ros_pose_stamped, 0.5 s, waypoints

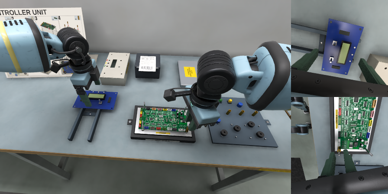R 437 -122 887, 0 0 -100, 97 25 0, 21. L 562 241 867, -1 0 -100, 100 -1 -1, 105. Base. Head 4 50. Camera 197 5 1291, 64 5 -77, 7 -100 0
right_pose: {position: {x: 0.4369, y: -0.1223, z: 0.8865}, orientation: {x: -0.614, y: -0.790, z: 0.001, w: 0.001}}
right_gripper: {position: 0.0214}
left_pose: {position: {x: 0.5617, y: 0.2411, z: 0.8670}, orientation: {x: -0.709, y: -0.705, z: 0.001, w: 0.004}}
left_gripper: {position: 0.1053}
base: {forward: 0.0000, left: 0.0000, turn_left: 0.000}
head: {pan: 0.071, tilt: 0.871}

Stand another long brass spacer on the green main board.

right_pose: {position: {x: 0.4755, y: -0.1908, z: 0.9113}, orientation: {x: -0.657, y: -0.754, z: 0.001, w: 0.001}}
left_pose: {position: {x: 0.5616, y: 0.2411, z: 0.8670}, orientation: {x: -0.709, y: -0.705, z: 0.001, w: 0.004}}
base: {forward: 0.0000, left: 0.0001, turn_left: 0.000}
